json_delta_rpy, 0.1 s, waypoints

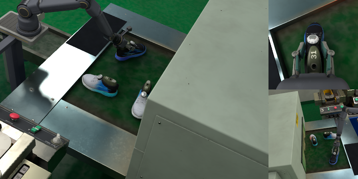R 576 353 81, 34 68 -65, 89 -45 -1, 49. Camera 1126 -1209 1474, -19 66 -73, 89 43 15

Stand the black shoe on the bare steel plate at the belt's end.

{"arm": {"position": {"x": -2.3, "y": -5.7, "z": 29.7}, "rotation": {"roll": 0.2, "pitch": -0.3, "yaw": 0.4}, "grip": 0.41}}
